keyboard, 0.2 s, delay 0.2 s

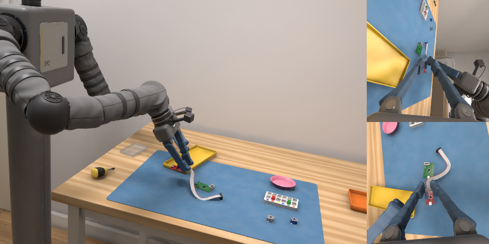R 60 478 1061, 51 86 2, -27 19 -94, 16. L 48 449 1154, 45 38 -81, -17 -85 -50, 19. Camera 548, 3 30 95, 99 -10 0

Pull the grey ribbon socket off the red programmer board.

R> a1 r4 s2 i2 e7 x16 L> a3 s3 x1
